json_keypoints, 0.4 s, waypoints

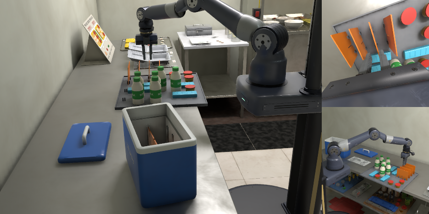R 538 -468 147, 0 0 -100, -100 3 0, 22. Base. Camera 545 1340 629, -3 -92 -39, -100 5 -4
{"arm": {"points": [537.8, -467.6, 266.5, 559.0, -468.9, 146.5, 517.0, -467.5, 146.5]}, "base": [0.0, 0.0, 0.000]}

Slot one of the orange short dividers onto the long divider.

{"arm": {"points": [537.6, -464.1, 230.7, 558.8, -465.4, 110.7, 516.8, -463.9, 110.7]}, "base": [0.0, 0.2, 0.000]}
